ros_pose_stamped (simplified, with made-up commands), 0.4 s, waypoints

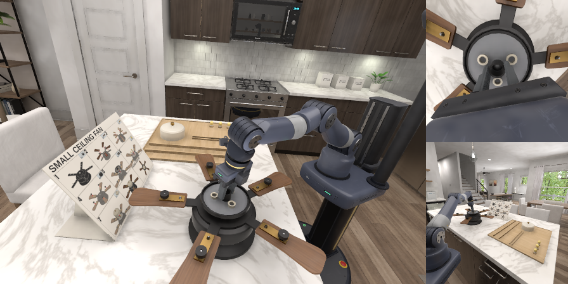R 720 87 165, 4 -16 -99, -95 -31 1, 33. Base. Camera 1001 517 614, -40 -78 -47, -90 42 7
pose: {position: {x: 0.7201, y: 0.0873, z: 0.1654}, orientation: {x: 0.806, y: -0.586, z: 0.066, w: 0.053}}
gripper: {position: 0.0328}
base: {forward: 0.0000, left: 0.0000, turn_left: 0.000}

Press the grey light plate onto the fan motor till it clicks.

pose: {position: {x: 0.7201, y: 0.0879, z: 0.1598}, orientation: {x: 0.806, y: -0.586, z: 0.066, w: 0.052}}
gripper: {position: 0.0229}
base: {forward: 0.0001, left: 0.0002, turn_left: 0.000}
